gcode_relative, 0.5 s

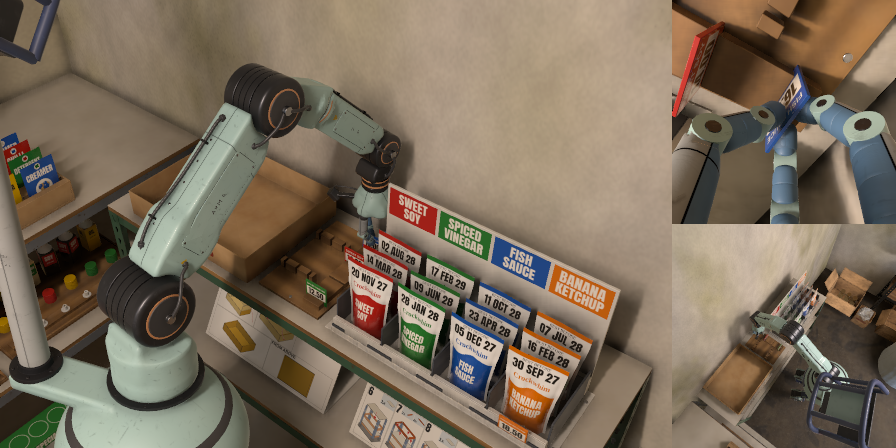R 491 -233 53, 1 0 -100, 94 -34 1, 7, tips 0 -7 147, 12 8 148, -11 8 148. Base. Camera -719 -572 1146, 72 26 -64, 33 -94 -1

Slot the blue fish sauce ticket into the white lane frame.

G91 G1 X0.1 Y0.1 Z33.9 A0.0 B0.0 C0.0 S0.0
M100 (thumb) 0.0 0.2 -1.0
M100 (index) -0.1 -2.5 -1.7
M100 (middle) -3.0 -1.5 -0.6
